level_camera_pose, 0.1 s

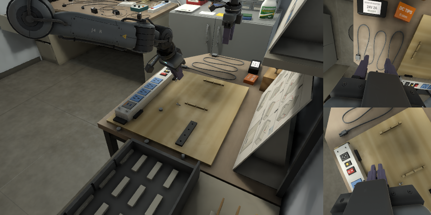R 56 444 759, 33 89 32, 68 1 -74, 8. L 298 388 982, 0 100 0, -51 0 -86, 47. Base. Camera 531, -2 63 78, 100 3 0
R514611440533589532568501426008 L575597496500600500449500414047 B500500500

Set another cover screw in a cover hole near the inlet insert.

R515610451533579552584501445000
